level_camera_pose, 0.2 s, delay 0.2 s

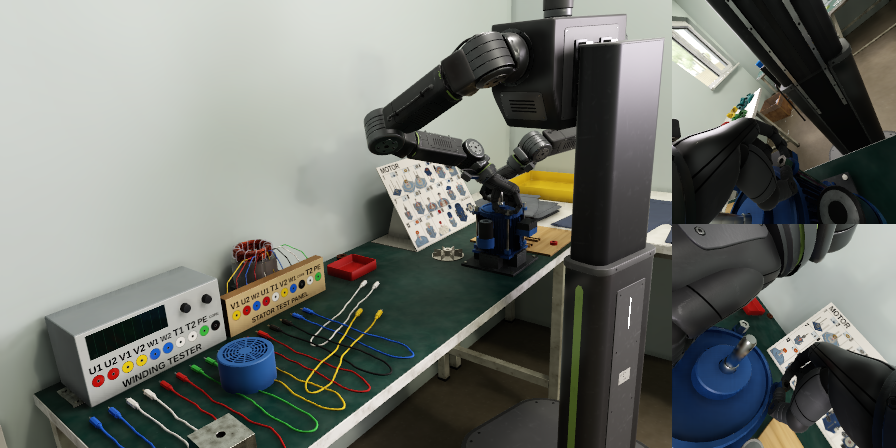R 437 458 1591, -10 99 4, -93 -11 36, 2, tips 17 29 90, 15 50 93, 5 37 53, -9 35 48, -18 34 43. L 442 459 1454, 9 100 -4, -89 10 44, 2, tips 14 -28 90, 19 -49 92, 5 -38 53, -8 -35 48, -18 -34 43. Base. Camera 627, -2 29 96, 100 8 0
R609615648490599504407489536002t500500500i500500500m500500500r500500500l500500500 L611615614509600496411510544002t500500500i500500500m500500500r500500500l500500500 B500500500

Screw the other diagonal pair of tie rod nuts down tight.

R610615648490599504406490532006t500497500i500503500r501499501 L611615614509600496409510540004t499502500i505499499l500501501
